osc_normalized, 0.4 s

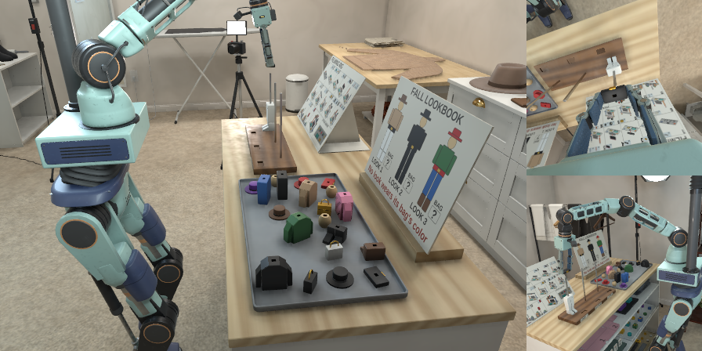R 506 467 299, 17 -1 -99, 3 100 -1, 52. Base. Camera 319 -1039 586, 9 89 -45, 99 -11 -2

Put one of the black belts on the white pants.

[0.005, 0.020, -0.101, 0.001, 0.009, 0.007, 0.36, 0.000, 0.000, 0.000]
